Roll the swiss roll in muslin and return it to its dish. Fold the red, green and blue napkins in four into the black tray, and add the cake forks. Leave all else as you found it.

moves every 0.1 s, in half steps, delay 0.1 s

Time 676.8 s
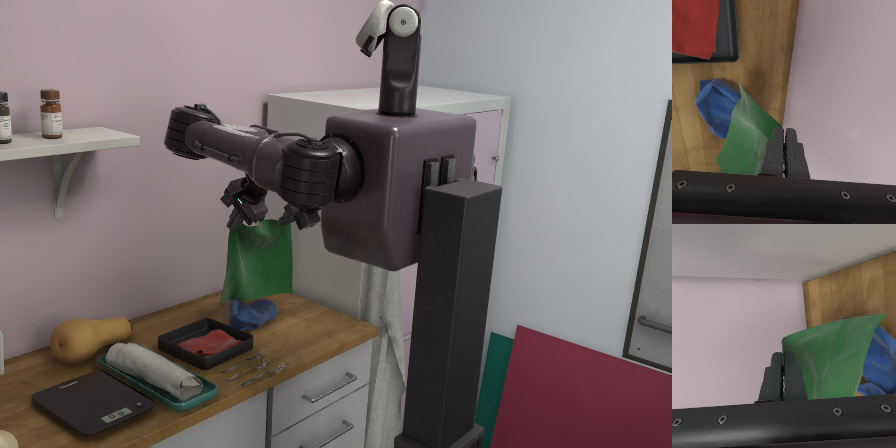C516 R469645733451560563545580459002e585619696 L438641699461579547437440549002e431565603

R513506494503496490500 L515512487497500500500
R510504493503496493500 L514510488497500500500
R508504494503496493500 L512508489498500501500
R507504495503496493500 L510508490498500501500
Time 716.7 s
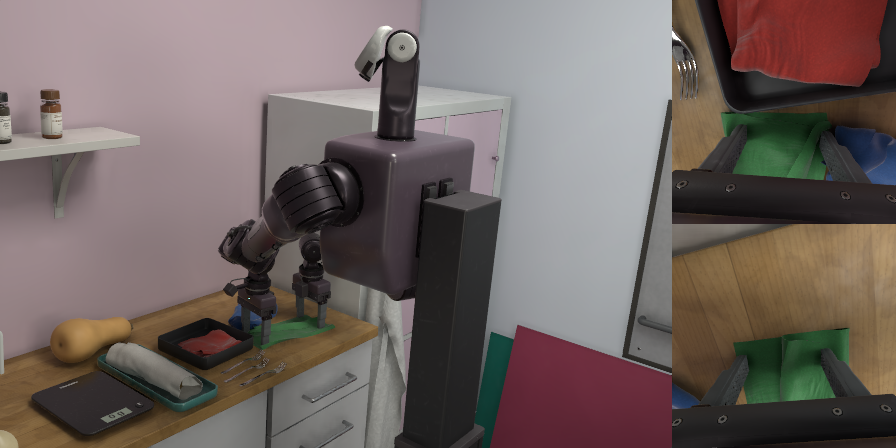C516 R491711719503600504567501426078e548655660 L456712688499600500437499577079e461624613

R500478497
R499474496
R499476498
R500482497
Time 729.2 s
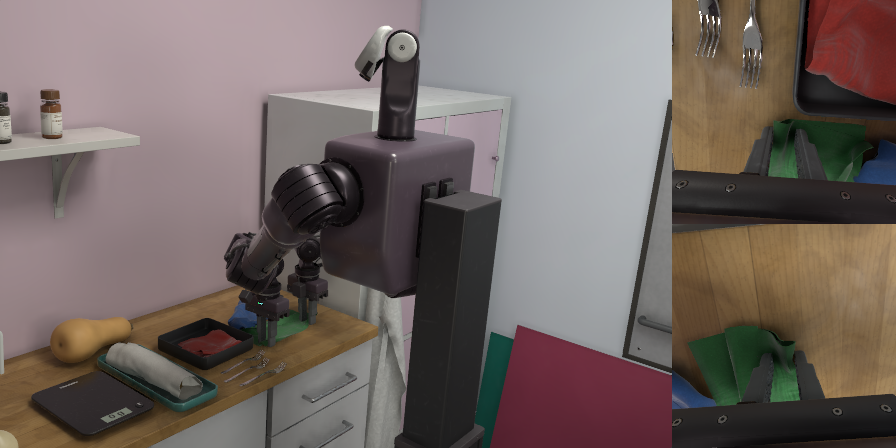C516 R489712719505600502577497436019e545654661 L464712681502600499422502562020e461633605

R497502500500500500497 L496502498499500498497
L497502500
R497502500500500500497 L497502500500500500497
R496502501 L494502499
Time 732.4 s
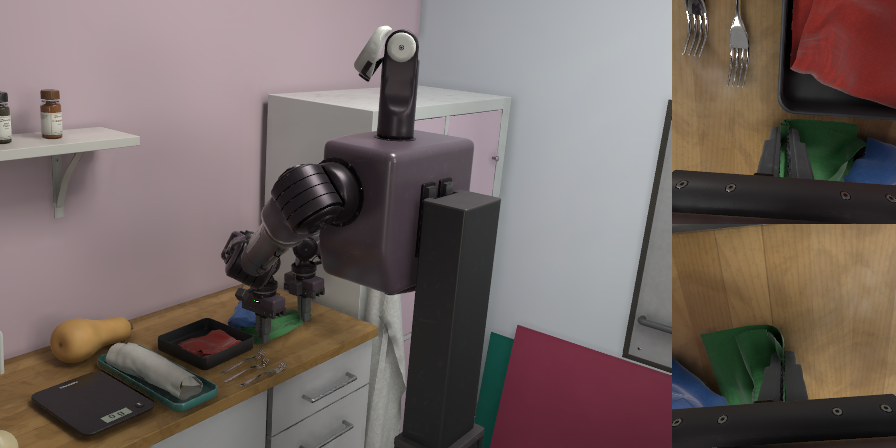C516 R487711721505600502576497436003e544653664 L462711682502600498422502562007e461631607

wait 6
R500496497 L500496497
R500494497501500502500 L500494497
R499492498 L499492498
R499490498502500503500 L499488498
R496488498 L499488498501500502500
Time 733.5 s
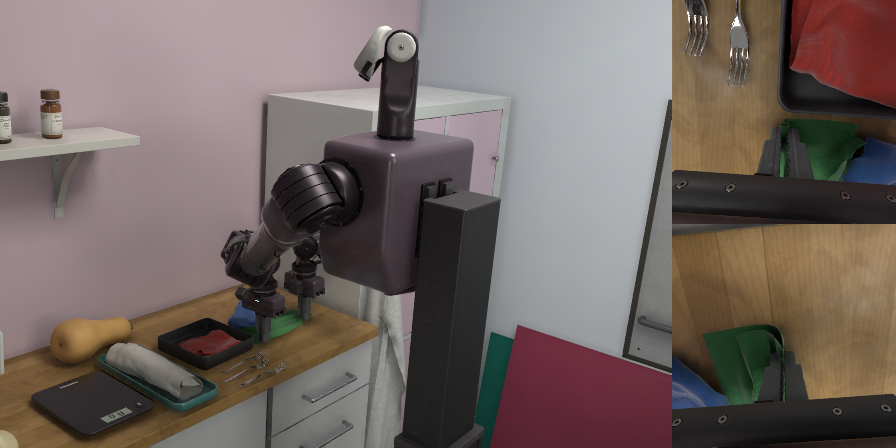C516 R487710721505600503576498435003e544653663 L462711683502600498422502562006e460631607

R498486497502498503500 L499488498
R496486498504498502500 L498488497501500502500
R499486498504500502500 L496484498
R499486498502500503500 L499484498501500502500
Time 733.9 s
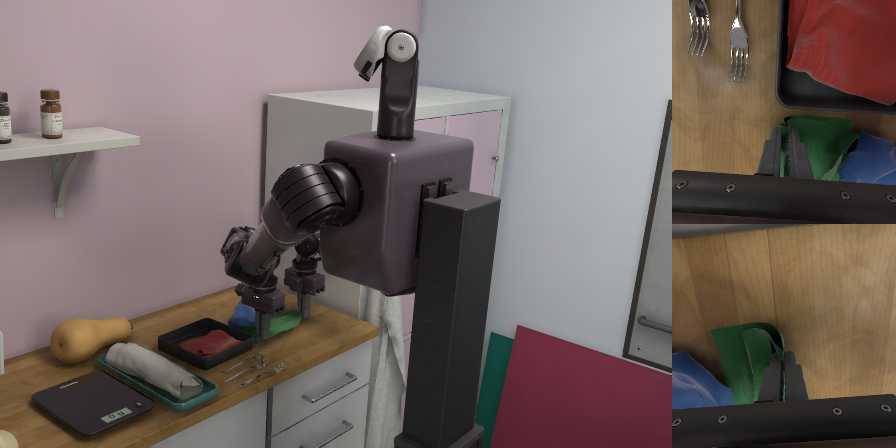C516 R486708721502600505577501436002e544654662 L461708683501600499422501562006e460630607

R498484497503500505500 L498484501504500502500
R497482500505500504500 L497484500504500502500
R497480500506500505500 L496482498503502505500
R497478500507500507500 L496478501506502505500
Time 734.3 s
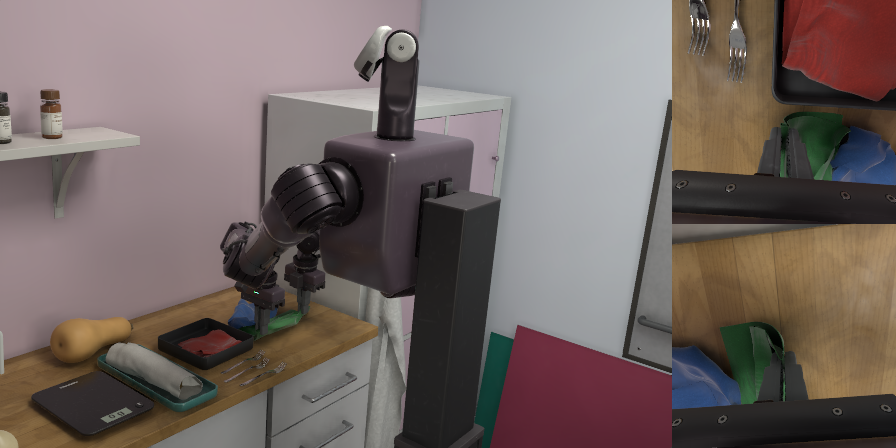C516 R486705721500600507577505436002e544654660 L460705684500600501422499562006e459631607

R497476500509500509500 L494476502507502507500
R497476500510500508500 L494476502509502509500
R497474502510500508500 L494476502509502509500
R497474502509500509500 L494474502510502508500
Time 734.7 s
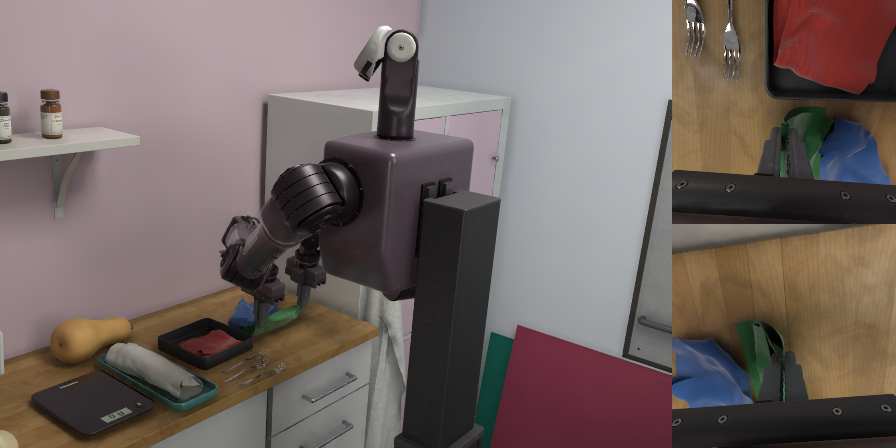C516 R485700722493599515576515437002e547655658 L459700685493600507423490563006e458633604

R497474500510500510500 L494474502511502509500
R497472500511498509500 L493474500510502510500
R497474500510498508500 L496474501509500509500
R497476500509500509500 L496476501509500506500
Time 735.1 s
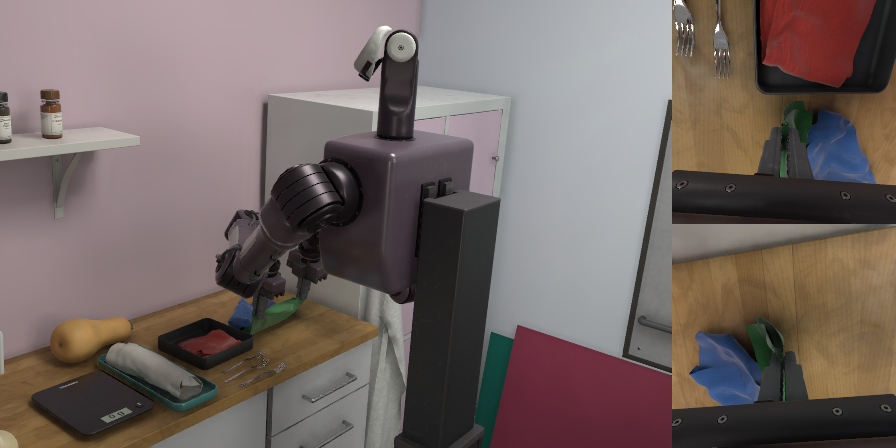C516 R484694722486597522575525439002e551656658 L457694686486598515425480563006e456634601

R499476498509500509500 L496478501510500508500
R499476498509500509500 L496478498509500509500
R499476498509500509500 L498476497509500509500
R499476496509500509500 L497474500511500509500
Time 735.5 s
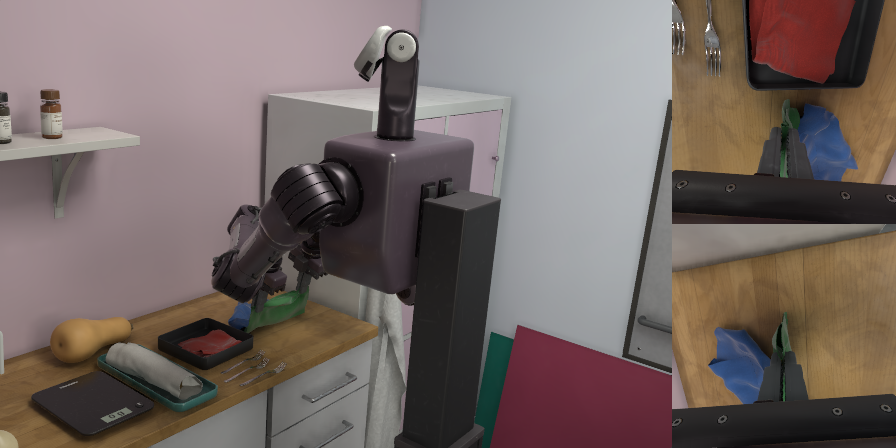C516 R483689723480594528573534440002e557657658 L456689687481596521427471562006e455636598

R500474497510500508500 L497474500511500509500
R500474497511498509500 L497476500511500509500e496508483
R500476497509498509500 L499476498509500509500e497510485
R502478496506500508500 L498478497509500509500e497508485
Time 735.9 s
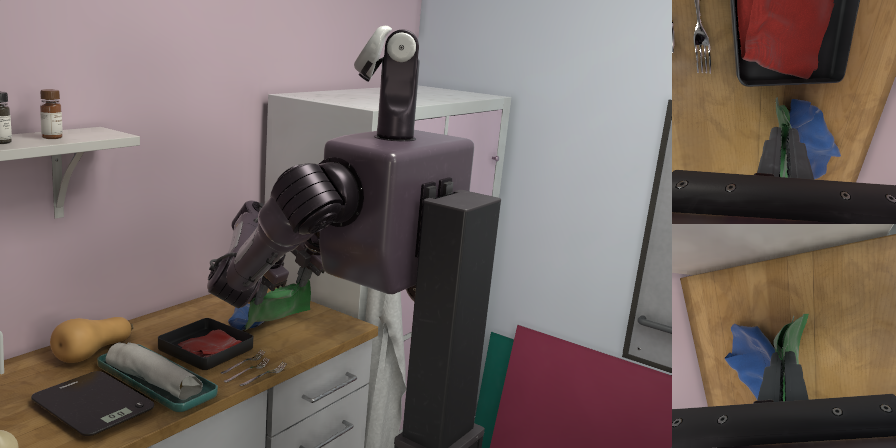C516 R483685723475590534571541443002e563656661 L456685687475592529429462559006e454637595

R500480497507500507500 L499480498507500507500e492508486
R499484496507500507500 L499486498506500505500e493504490
R500488497 L499488498505500504500e495504489
R500490497502500503500 L499492496504500502500e497504492
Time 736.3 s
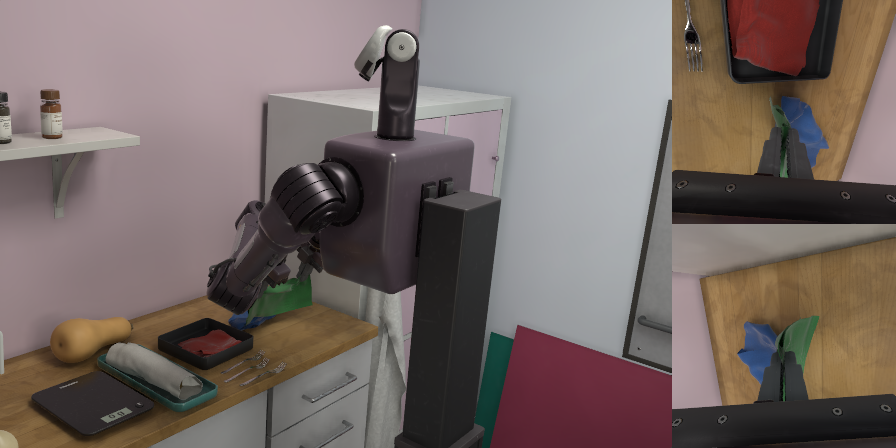C516 R483681722470587539569548446002e570655663 L455681688470589534431455557006e454639592

L499494496e498500497
Le497498500
hold
hold
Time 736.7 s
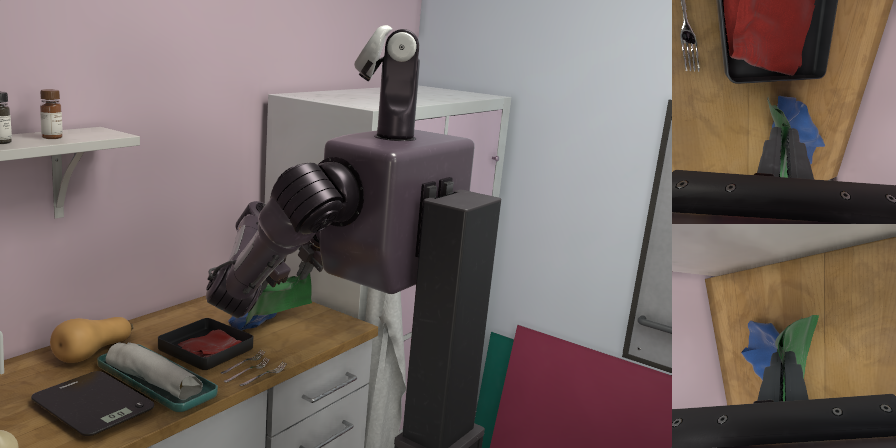C516 R483680722468586539568550446002e571654664 L455680687469588535431454556006e454640590

L500498497
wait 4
R497498500 L497498500
R494498502 L494498502501500502500
R491498504 L488498504
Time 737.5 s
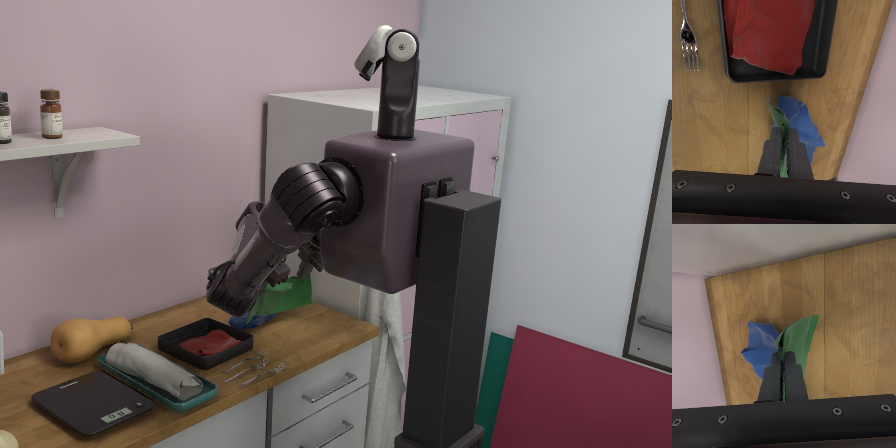C516 R483680723468586539568549446002e571654664 L455680688469588535432453556006e453639591

R486498508 L483498507
R482498510 L480500509
R481498511 L478500511501500502500
R479498512 L478500511
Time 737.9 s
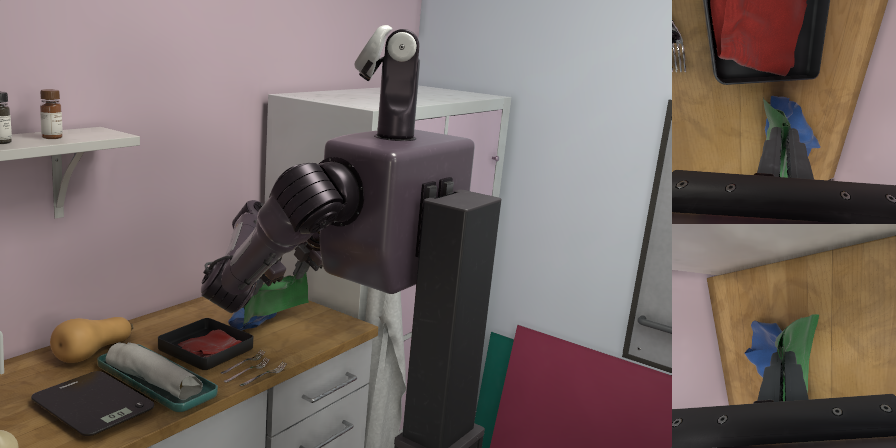C516 R480680725469586539568549446002e569654667 L452680690468588535432453556006e451637591

R480500509 L478500511503500500500
R481500508 L480498509504500502500
R484498509 L482498505
R488498504 L485498503501500502500
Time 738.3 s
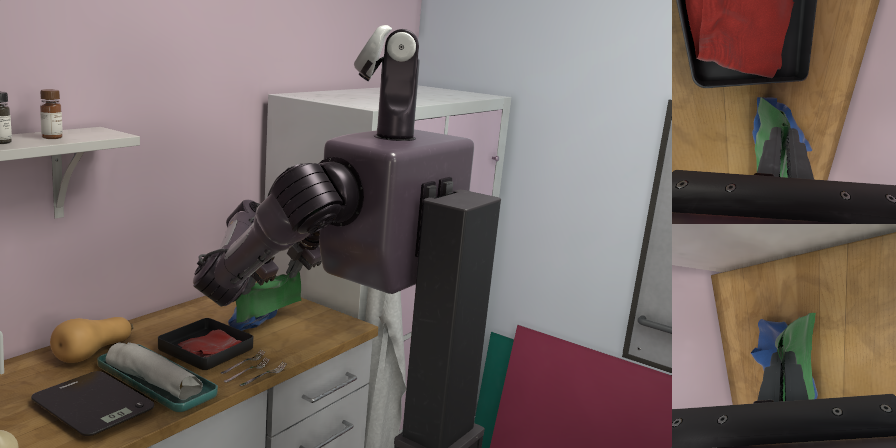C516 R475681728469586539568549446002e567652671 L447681693467587537432451555006e447634592

R493500500 L491502501501500502500
R496502498 L498504497
R501504494 L501504494501500502500
R503506493 L503506493
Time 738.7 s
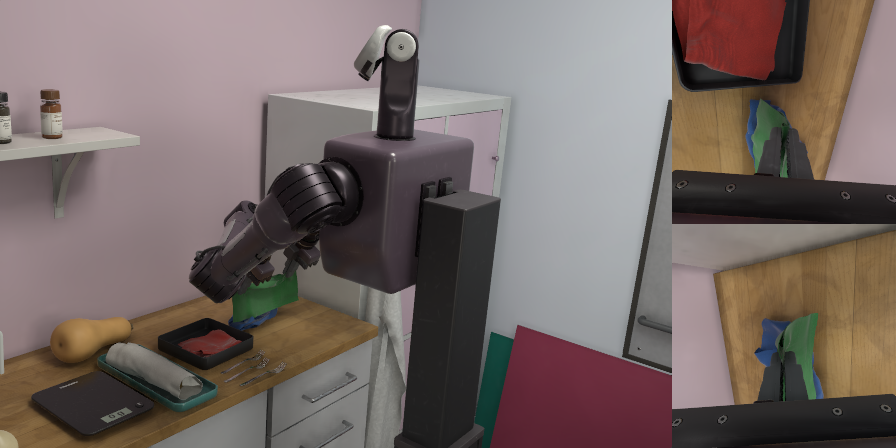C516 R473681729468586539568549446002e566652673 L444681694466587537433450555006e446633592

R504508492503500500500 L503508490501500502500
R506510491 L505510489503500500500
R508512490502498503500 L506512491503500500500
R506512488 L508514490501500502500
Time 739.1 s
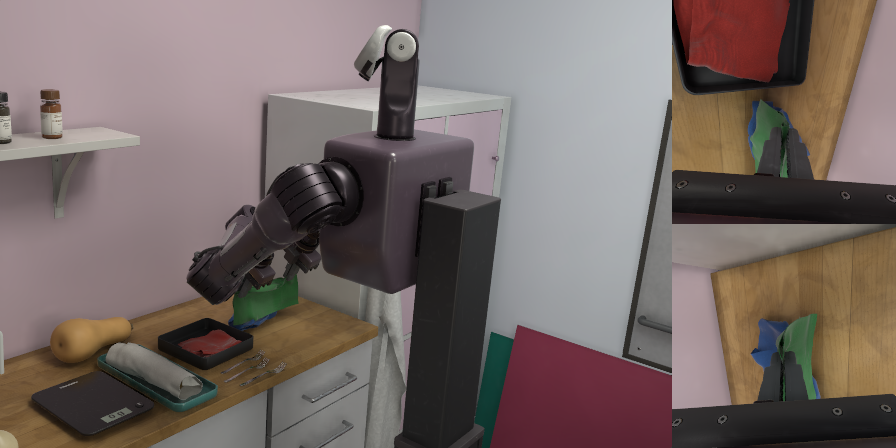C516 R474683728468586540568550446002e570650674 L445684693465586538433449555006e444633590

R508512490501500502500 L509512489501500502500
R508510490501500502500 L508510490
R508510490502500503500 L508510490501500502500
R508508490 L509510489
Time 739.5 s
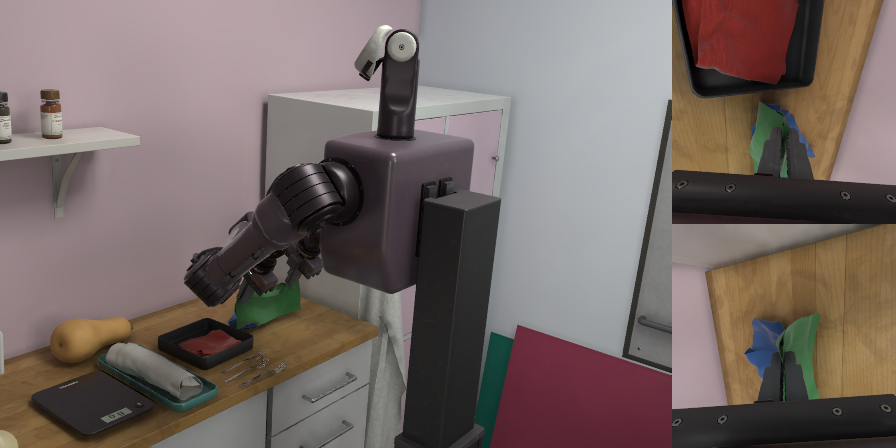C516 R476687726467585541567552447002e576649676 L447687691465585539434448554006e444634588

R510508490503500500500 L509508489501500502500
R511506488504500502500 L511506488504500502500
R511504488 L511506488
R512506486501500502500 L512506486501500502500
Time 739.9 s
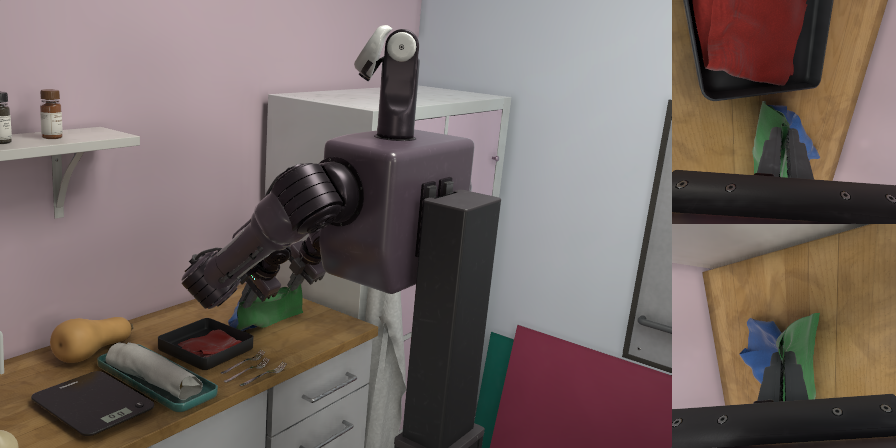C516 R478689724465584543566554448002e582646678 L449689689463584540435446553006e442634586

R512506486502498503500 L512506486502500503500
R514506488 L514506485
R515506487502500503500 L514506485502500503500
R514504485 L514506485
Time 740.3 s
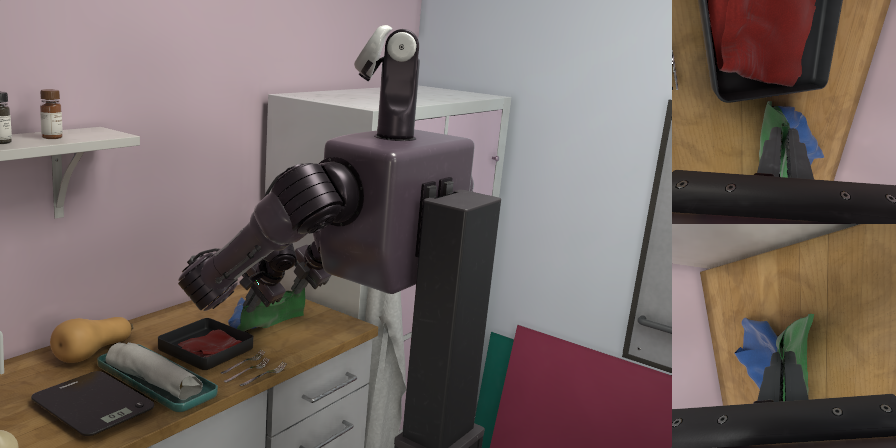C516 R480691722464583543566555449002e587643679 L451691687462583541436444552006e442635584

R516506484504500502500 L511506485502500503500
R512506486 L512508486
R512508486502500503500 L512508486503500500500
R514508488 L512508486504500502500
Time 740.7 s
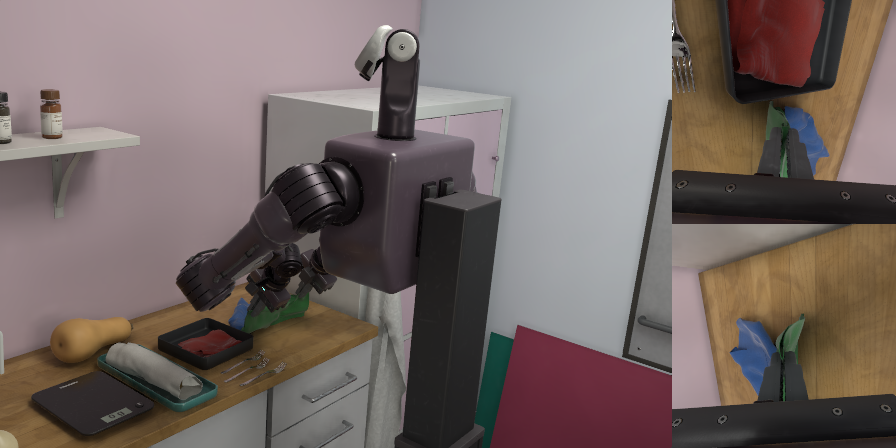C516 R483692719462581545565558450002e592640681 L454692685460581542437442552006e441634583

R515510487502500503500 L512508486
R512510486 L514510485501500502500
R512510486504500502500 L514510485502500503500
R514510485 L512510486
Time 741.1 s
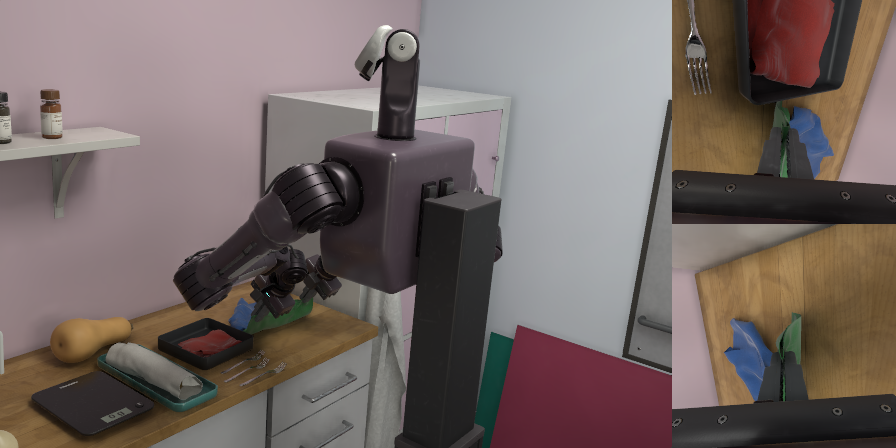C516 R486695717460580546563560451002e596636682 L457695682459580544438441551006e440634582

R515510487502500503500 L512510486502500503500
R512510486 L514510485
R512510486504500502500 L514510485501500502500
R514510485 L512512486501500502500
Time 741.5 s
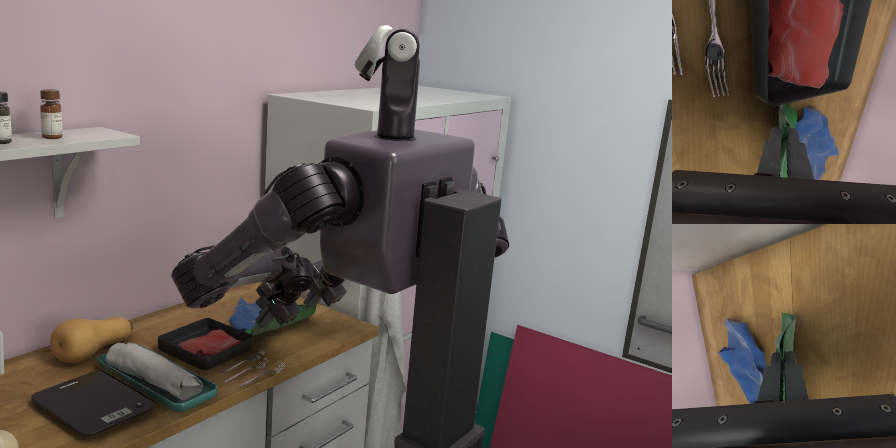C516 R489697714459578547562561452002e600632684 L460697680457578545439438550006e439633582

R514512485 L511512488504500502500
R512512486502500503500 L514510488
R512510489 L512510486501500502500
R512510489 L512512486501500502500
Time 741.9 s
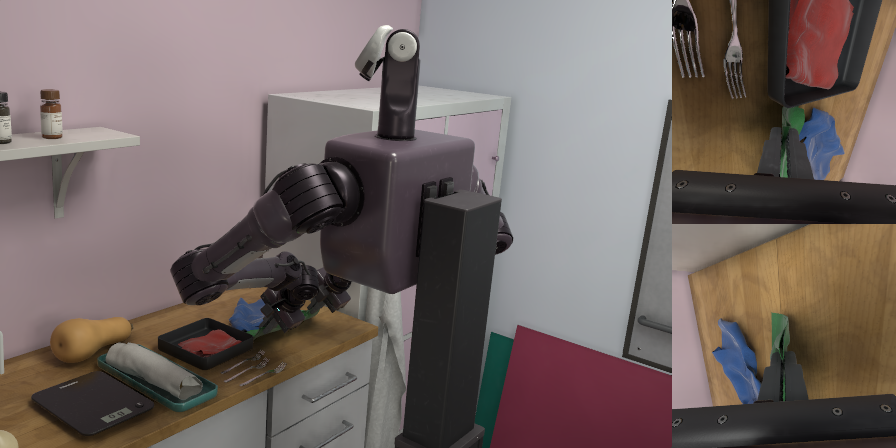C516 R492700712458577548561563453002e601630685 L463700677456577546440437549006e438632583

R512512486503500500500 L512512486502500503500
R512512486504500502500 L512512486
R514512488 L514512488
R514512488501500502500 L514512488501498502500
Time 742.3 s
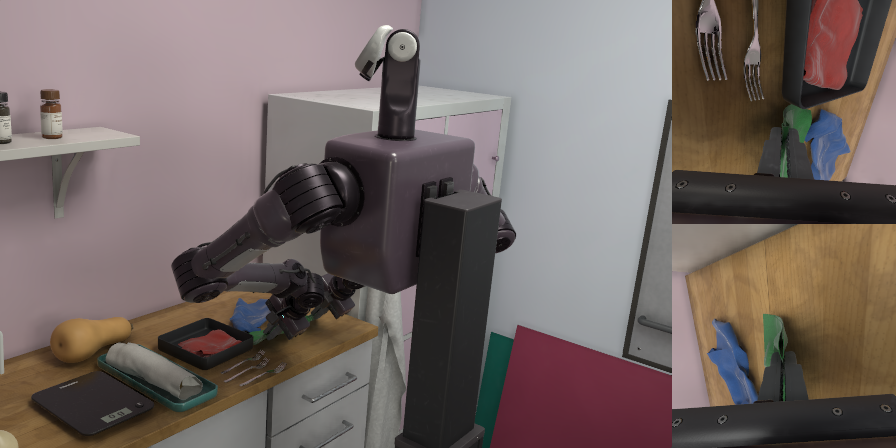C516 R495703709457575549560565454002e603629685 L466704675455576547441435548006e438631584

R512512486 L511512488
R510510490502500503500 L509512489503500500500
R509508491 L509510489
R506506491 L507506493501500502500
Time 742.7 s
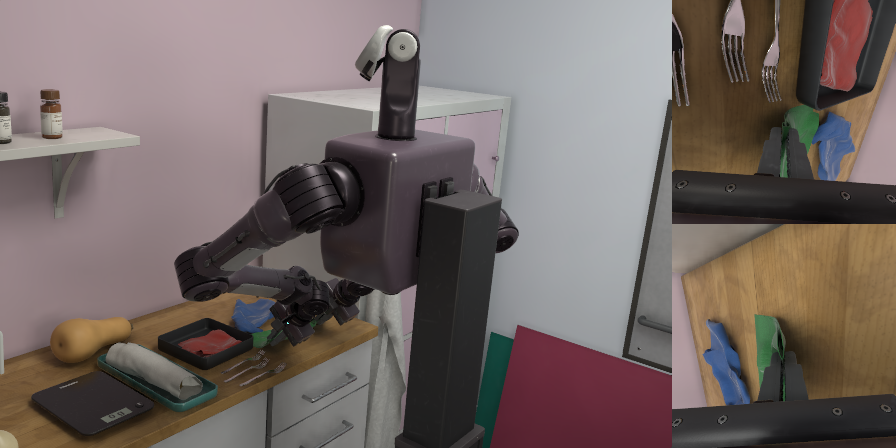C516 R497706708456575550560566454002e604628684 L468706673454575547441434547006e438630585

R505504494 L504502495
R502502496
L500500497500500500497
hold
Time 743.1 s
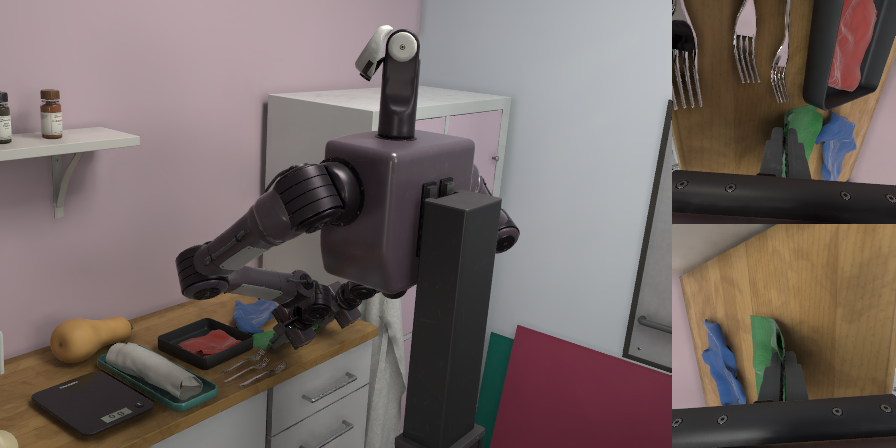C516 R498707707455574550559566455002e604629684 L469707672453574548442433546003e439630586

hold
L500498497500500500504
hold
hold
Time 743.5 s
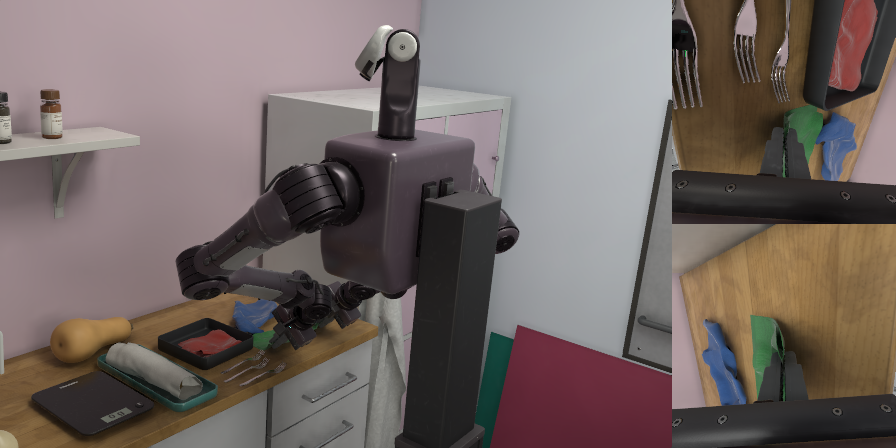C516 R498707707455574550559566454002e604629684 L469707672453574548442433547003e439630586

hold
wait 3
R500498497500500500510 L499498496500500500510
R500498497500500500505 L500498497500500500504
R500496497502500499507 L500498497500500500496
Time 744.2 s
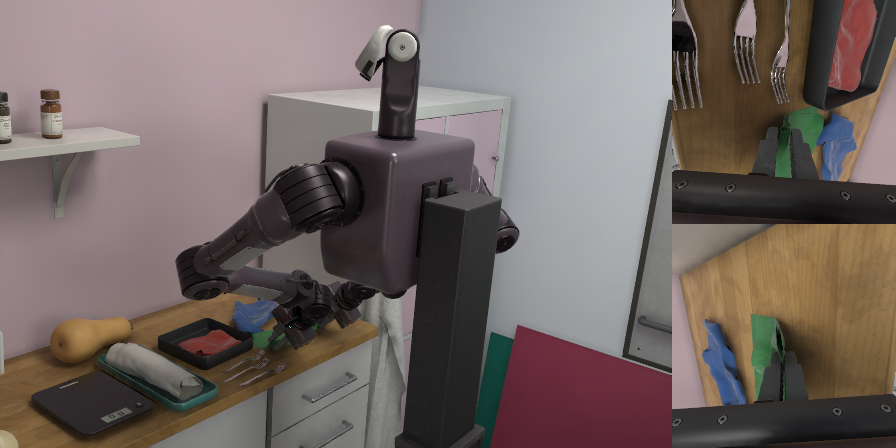C516 R498707707455574550559566454008e604629684 L469707672453574548442434547013e439630586

L500496497
R500496497 L500496497
L500496497502500499510
R500496497500500500506 L500496497502500499511
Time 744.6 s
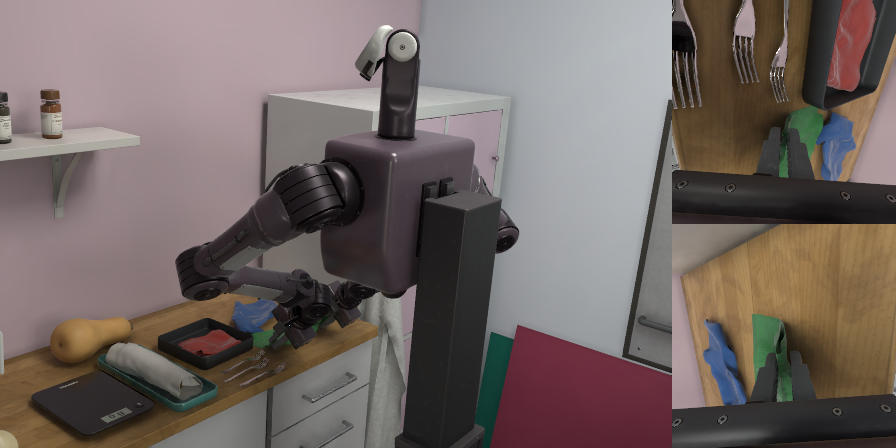C516 R498707707456574550560566455009e604629684 L469707672453575548442434547014e439631586

hold
hold
hold
hold
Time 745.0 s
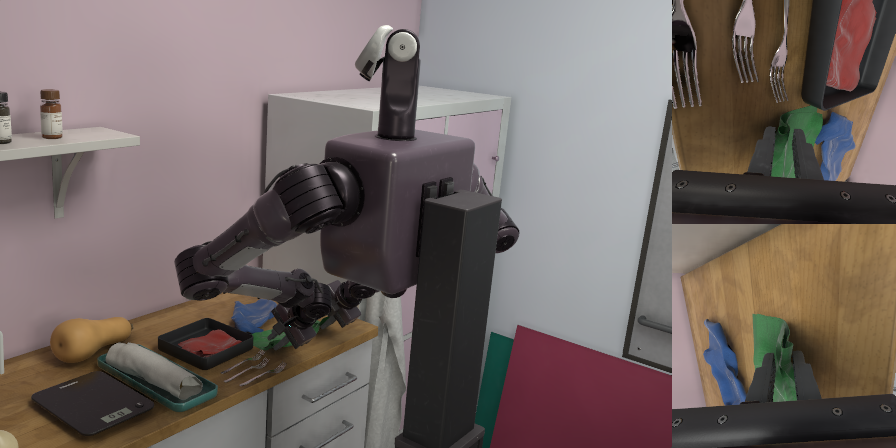C516 R498706707456574550560566455018e604628684 L469707672454574548441434546018e438630586

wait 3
R502496496 L502496496
R503494493 L504494495
R504490492 L504492492
R506488488 L506488491
R508484487 L509484489
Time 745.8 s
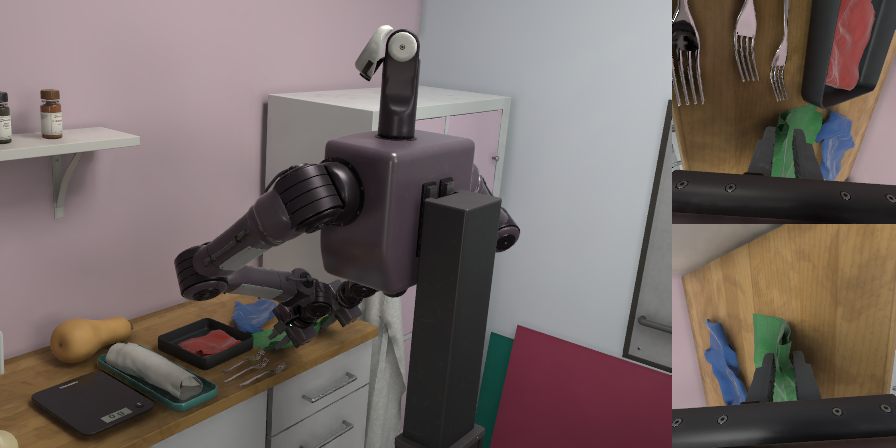C516 R499705706456574550560566455018e605627685 L470705671454574548441434546018e438631585

R510482486 L510482486
R510482486 L510482486
R510484486 L511484488
R509486489 L509486489
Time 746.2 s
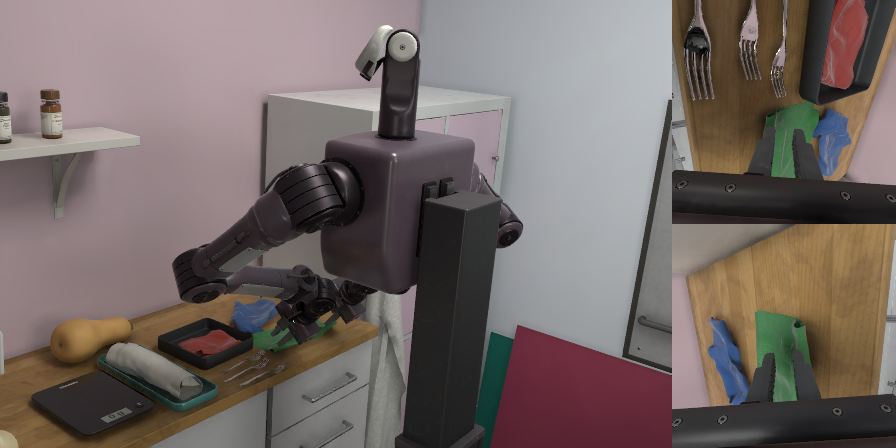C516 R501702704456574550560566455018e606625685 L472702669454575548441434546018e438631583

R506490491 L506490491
R503494493 L504494495
hold
R500498497
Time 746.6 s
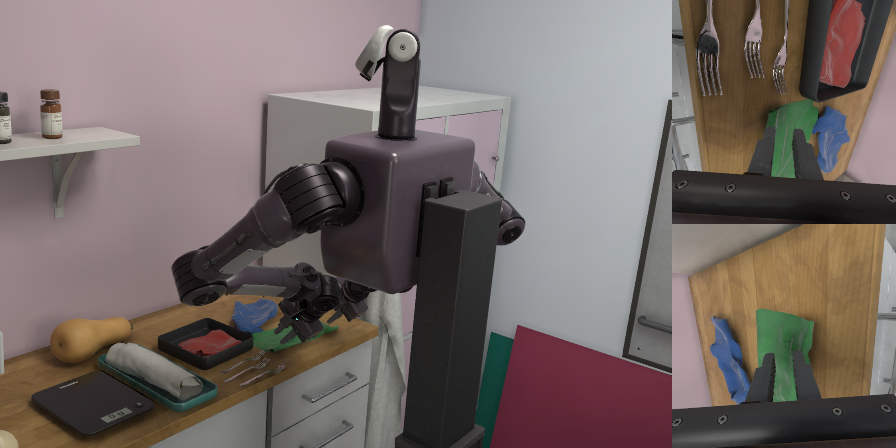C516 R502700702456574550560566455018e607623686 L473700668454575548441434546018e438632582

hold
hold
R500494497 L500494497
R500480497e502482499 L500480497e501482504
R500464497e502466499 L499466496e501462504
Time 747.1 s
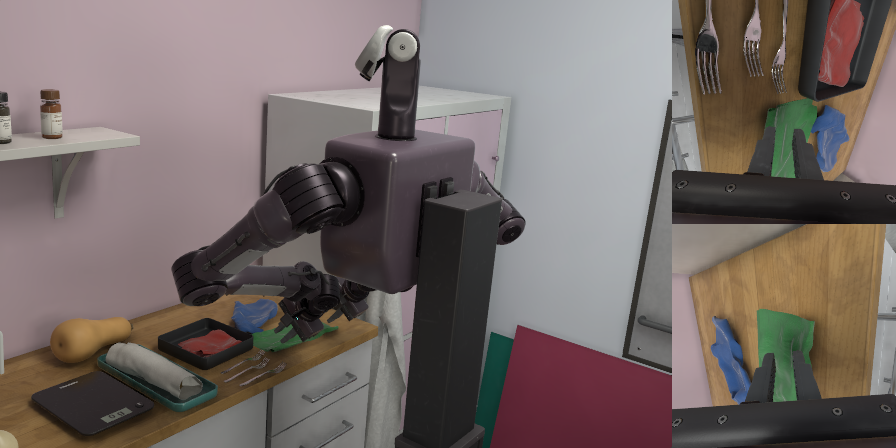C516 R502699702456574550560566455018e607623686 L474699668454575548441434546018e438632582

R500456497e500458500 L500456497e500456503
R499458496e500460500 L499458496e500460500
R499466496e499466498 L500466497e501464502
R500482497 L499484498
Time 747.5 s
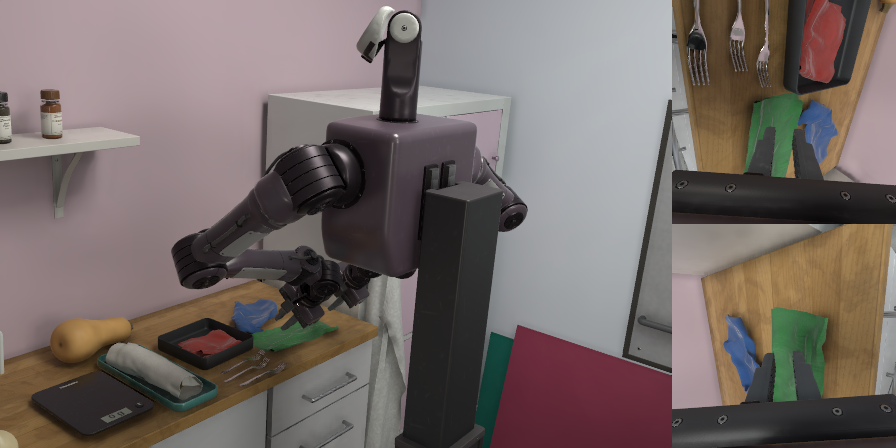C516 R502690702456574550560566455018e607615686 L473690668454574548441434546018e438623583

hold
hold
L500496497
hold
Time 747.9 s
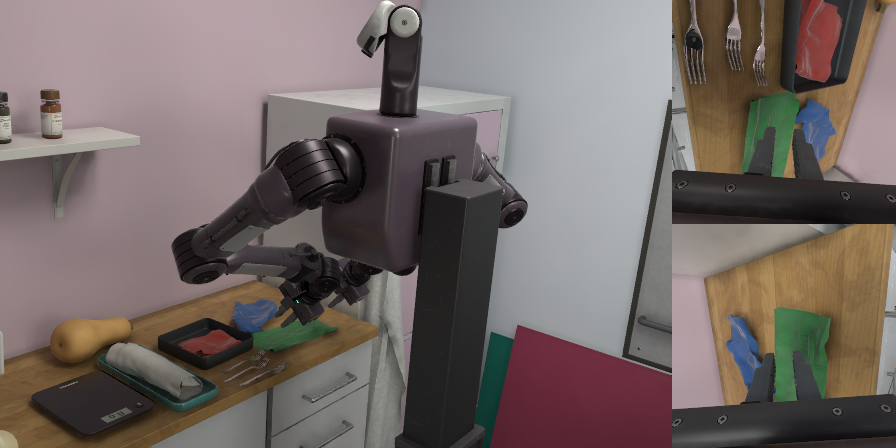C516 R502689703456574550560566455018e607612686 L473689668454575548441434546018e438621583

R499498496501500502504 L502498496501500502503
R499498496498500501500 L499498496
R500500497496504501505 L499496496
R500500500494508502500 L497492492502500499500
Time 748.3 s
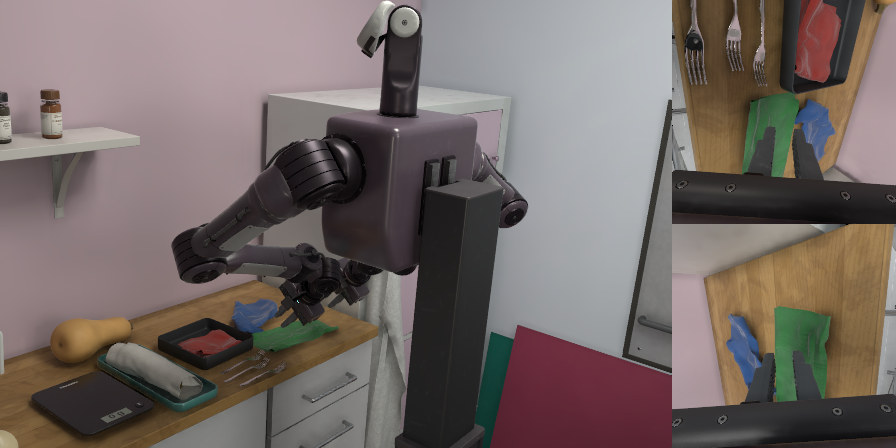C516 R502689702456575550559566454018e607612686 L473689668453574548442433546018e438621583

R500498500491512504503 L495490489
R499500498486516505500 L494488487503500498500
R497500500483520504500 L494484485
R497500500482522505500 L491484484503500498500
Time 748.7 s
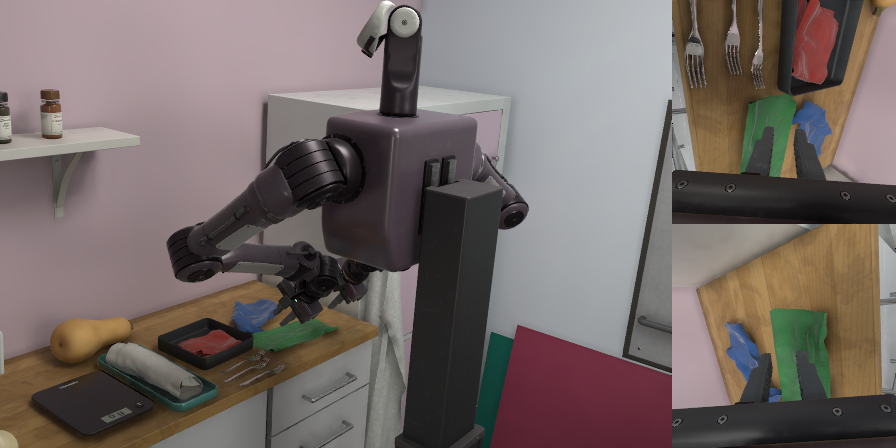C516 R502689703458578547552563442026e608613685 L472687666454574549441433545021e436619581

R498500501479524508504 L491484484505500497503
R497502502479526508500 L491484484505500497500
R497502502477528506500 L491484484504500495504
R497502502476528507500 L491486484504500495500
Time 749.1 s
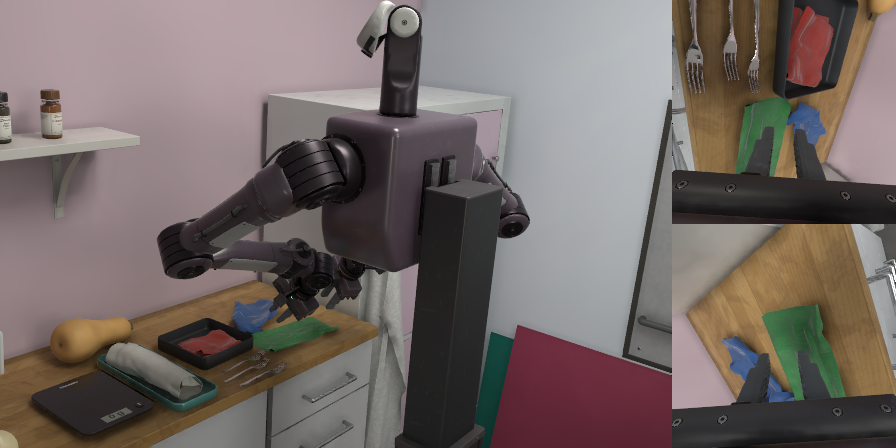C516 R501690704463583542536555424030e608617680 L470683663456573552439433543022e432617578

R498502501477528509504 L491486487505500497500
R498502501479528508500 L488488486507498495500
R497502502479528505500 L488488486507498493500
R495502503482526505500 L487488485508498490500
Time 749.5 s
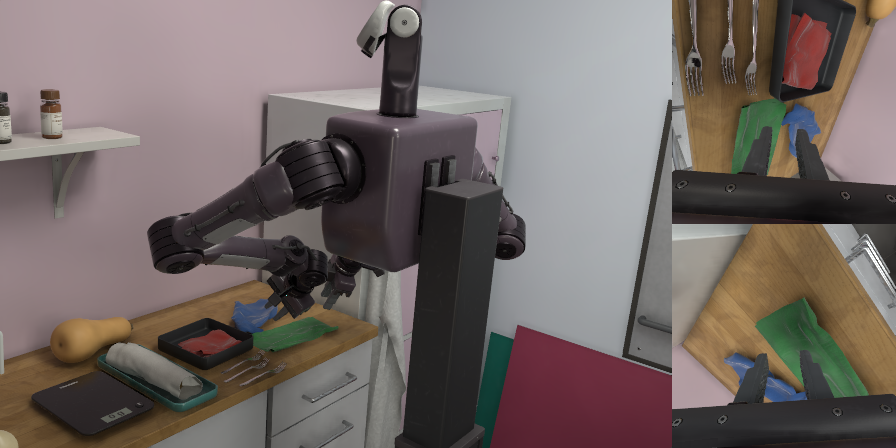C516 R500691705467588534512540409034e604630664 L468680660459573555436434540025e427612573

R497500502483524504500 L485486486508496487503
R497502502483524504500 L485486486510496486500
R496504505483526504503 L485484486511496485504
R497506507484528501500 L482484485510496483500
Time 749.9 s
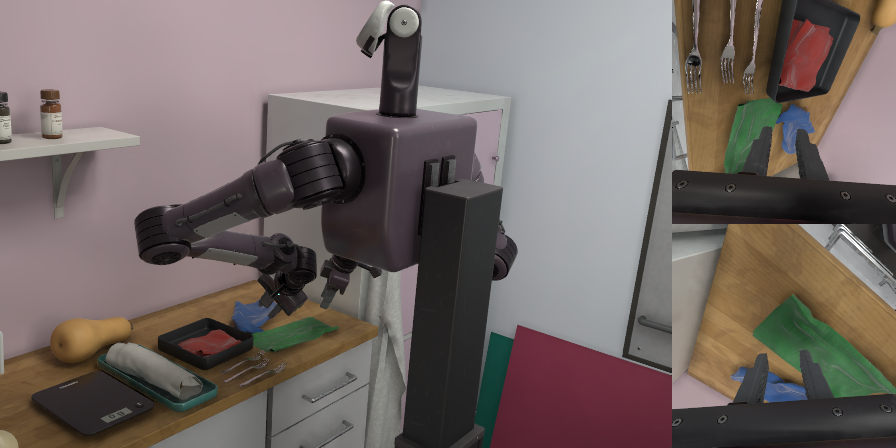C516 R500691706469591529495529404034e598636656 L465678658464573558429438534025e423607569

R497508507483530500504 L482486485509494481503
R496510508481532501500 L482486485511494480500
R497512510481532501500 L481484487512494479500
R499514508483532500500 L481484487512494479500
